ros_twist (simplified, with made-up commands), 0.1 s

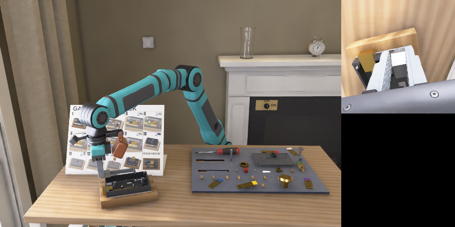R 775 -487 95, 0 0 -100, -95 -30 0, 21. Camera 1789 -126 681, -94 -9 -33, -8 100 -3

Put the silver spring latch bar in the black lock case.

twist: {linear: {x: 0.000, y: 0.000, z: 0.000}, angular: {x: 0.00, y: 0.00, z: 0.00}}
gripper: {position: 0.000}
